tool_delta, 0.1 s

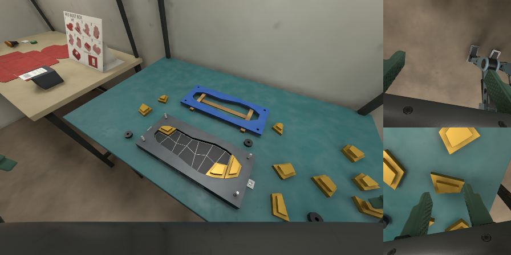R 446 331 40, 0 100 -1, 98 0 -17, 43. L -452 260 106, 0 100 -1, 100 0 0, 110. Base. Head 0 52. Camera 387, 0 78 62, 100 0 0

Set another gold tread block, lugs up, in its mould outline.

R501500501500500500500 L500500500 B500500500
